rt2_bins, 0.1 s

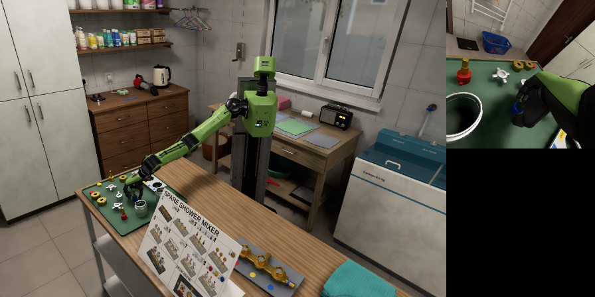R 460 -705 856, 0 0 -100, -22 -97 0, 38, tips 15 20 124, 24 73 126, 6 73 125, -10 40 66. Base. Camera 1679 -404 1775, -88 10 -47, 10 99 3

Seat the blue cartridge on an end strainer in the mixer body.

0 128 128 128 128 128 128 154 128 128 128 128 128 128 128 128 128 128 128 128 128 128 128
